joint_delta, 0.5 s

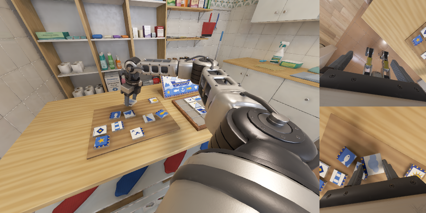R joints 95 61 -95 85 -91 74 12, 538 -366 65, 27 5 -96, 21 -98 0, 54. L joints 128 39 -99 105 -58 98 -115, 376 145 246, 0 0 -100, 0 -100 0, 110. Torso joints 382. Base. Head -52 36. Camera 94 -69 391, 50 -64 -58, -78 -62 0

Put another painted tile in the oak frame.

R509714506631407564845491
